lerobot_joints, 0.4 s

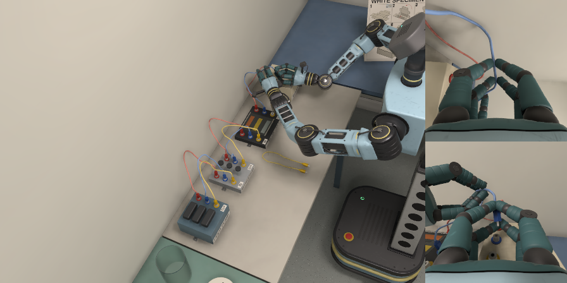R joints 63 49 -102 99 -51 -59 -143, 627 -189 143, 99 12 9, 13 -99 -1, 0, tips 19 -5 129, 19 5 130, -19 9 131, -19 2 124. L joints 67 5 -92 53 -93 -20 -6, 677 -140 178, 68 -73 5, 5 11 99, 0, tips 18 5 132, 19 -10 132, -19 -8 133, -19 8 132. Torso joints 683. Base. Camera 1 1263 1615, 38 -51 -77, -88 -45 -13
{"right_j1.pos": 63.5, "right_j2.pos": 49.4, "right_j3.pos": -102.1, "right_j4.pos": 99.4, "right_j5.pos": -50.7, "right_j6.pos": -59.3, "right_j7.pos": -142.9, "right_grip.pos": 0, "right_thumb_x.pos": 18.6, "right_thumb_y.pos": -4.8, "right_thumb_z.pos": 129.4, "right_index_x.pos": 18.6, "right_index_y.pos": 5.1, "right_index_z.pos": 130.1, "right_middle_x.pos": -18.6, "right_middle_y.pos": 9.1, "right_middle_z.pos": 130.7, "right_ring_x.pos": -18.6, "right_ring_y.pos": 1.7, "right_ring_z.pos": 123.9, "left_j1.pos": 67.3, "left_j2.pos": 4.8, "left_j3.pos": -92.3, "left_j4.pos": 53.5, "left_j5.pos": -93.4, "left_j6.pos": -19.9, "left_j7.pos": -6.2, "left_grip.pos": 0, "left_thumb_x.pos": 18.5, "left_thumb_y.pos": 4.6, "left_thumb_z.pos": 132.4, "left_index_x.pos": 18.6, "left_index_y.pos": -10.4, "left_index_z.pos": 132.3, "left_middle_x.pos": -18.6, "left_middle_y.pos": -8.3, "left_middle_z.pos": 132.6, "left_ring_x.pos": -18.6, "left_ring_y.pos": 8.4, "left_ring_z.pos": 132.5, "t1.pos": 682.6, "forward.pos": 0.0, "left.pos": 0.0, "turn_left.pos": 0.0}

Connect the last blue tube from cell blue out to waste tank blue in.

{"right_j1.pos": 63.5, "right_j2.pos": 49.4, "right_j3.pos": -102.1, "right_j4.pos": 99.4, "right_j5.pos": -50.7, "right_j6.pos": -59.3, "right_j7.pos": -142.9, "right_grip.pos": 27, "right_thumb_x.pos": 18.6, "right_thumb_y.pos": -23.0, "right_thumb_z.pos": 130.8, "right_index_x.pos": 18.6, "right_index_y.pos": 23.3, "right_index_z.pos": 131.0, "right_middle_x.pos": -18.6, "right_middle_y.pos": 22.6, "right_middle_z.pos": 130.9, "right_ring_x.pos": -18.6, "right_ring_y.pos": -23.1, "right_ring_z.pos": 131.2, "left_j1.pos": 67.3, "left_j2.pos": 4.8, "left_j3.pos": -92.3, "left_j4.pos": 53.5, "left_j5.pos": -93.4, "left_j6.pos": -19.9, "left_j7.pos": -6.2, "left_grip.pos": 0, "left_thumb_x.pos": 18.2, "left_thumb_y.pos": -9.6, "left_thumb_z.pos": 125.5, "left_index_x.pos": 18.6, "left_index_y.pos": 11.2, "left_index_z.pos": 122.3, "left_middle_x.pos": -18.6, "left_middle_y.pos": 12.4, "left_middle_z.pos": 122.1, "left_ring_x.pos": -18.6, "left_ring_y.pos": -11.3, "left_ring_z.pos": 122.1, "t1.pos": 682.6, "forward.pos": 0.0, "left.pos": 0.1, "turn_left.pos": 0.0}
